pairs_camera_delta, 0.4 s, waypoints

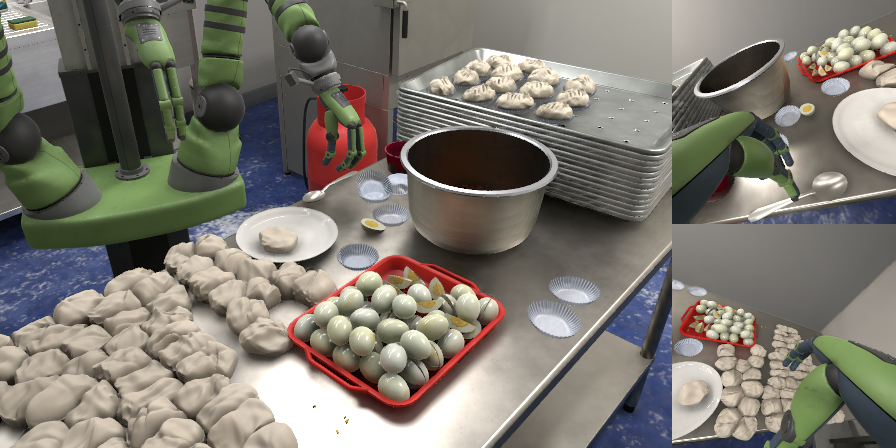R -274 -178 1016, 2 84 54, 34 50 -80, 118, tips 15 -28 141, 23 110 144, 6 110 144. L -5 -135 1332, -14 86 49, -83 -37 41, 25, tips 15 -21 147, 23 -61 144, 6 -61 144. Camera 1526, -2 -84 -53

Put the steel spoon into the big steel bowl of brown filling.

R: position x=+0 y=-1 z=+0 rotation rx=-0.1 ry=+0.0 rz=-0.1 | L: position x=-7 y=-27 z=+47 rotation rx=+1.2 ry=+1.3 rz=+3.6 grip=-1 thumb thumb_x=+0 thumb_y=+1 thumb_z=+0 index index_x=+0 index_y=+1 index_z=+0 middle middle_x=+0 middle_y=+0 middle_z=+0
